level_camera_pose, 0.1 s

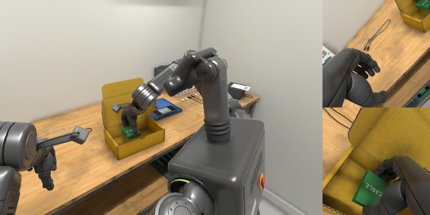R -121 482 695, 0 100 0, -57 0 82, 66, tips 14 5 124, 21 86 125, 4 86 125, -12 86 122, -27 82 109. L -257 369 334, -3 100 7, 41 8 -91, 40, tips 15 -19 125, 21 -74 125, 4 -75 126, -13 -75 122, -27 -77 109. Base. Camera 1384, 1 47 88, 100 -3 0
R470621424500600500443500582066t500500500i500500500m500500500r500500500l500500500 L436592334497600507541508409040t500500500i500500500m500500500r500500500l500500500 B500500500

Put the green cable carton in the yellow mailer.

R469631425500600500443500582051t502510500i500495500m500498500r499498500 L436592334497600507541508409041
